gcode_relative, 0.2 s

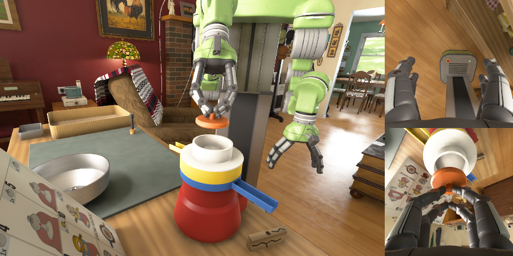R 572 -153 294, 48 5 -88, -9 100 0, 9, tips 18 -11 146, 18 14 147, -18 5 146, -18 -7 146. L 367 122 74, 0 0 -100, 0 -100 0, 126, tips 18 74 147, 18 -74 147, -18 -74 147, -18 74 147. Base. Camera 971 -147 395, -93 -11 -34, -13 99 4

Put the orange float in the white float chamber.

T1 G91 G1 X2.3 Y2.4 Z-1.7 A0.0 B0.0 C0.0 S0.0
T2 G91 G1 X1.2 Y0.7 Z-0.7
